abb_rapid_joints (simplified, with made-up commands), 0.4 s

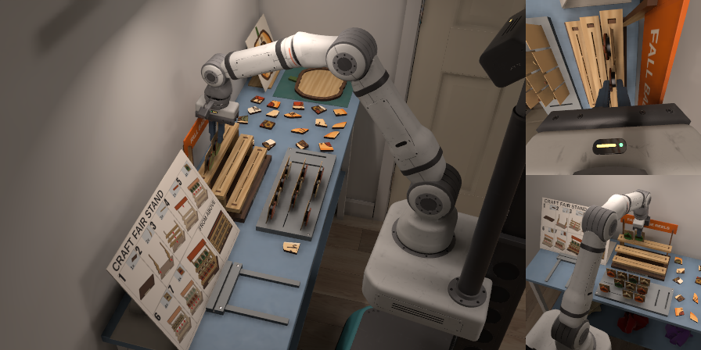R joints 2 32 84 0 59 -99, 671 -17 980, 8 0 -100, 99 13 8, 12. Torso joints 440. Camera 1 1181 2010, 31 -69 -65, -92 -40 -1
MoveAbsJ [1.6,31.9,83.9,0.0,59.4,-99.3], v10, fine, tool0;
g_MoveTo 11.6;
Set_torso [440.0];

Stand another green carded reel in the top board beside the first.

MoveAbsJ [1.6,32.3,84.5,0.0,58.5,-99.3], v20, fine, tool0;
g_MoveTo 0.0;
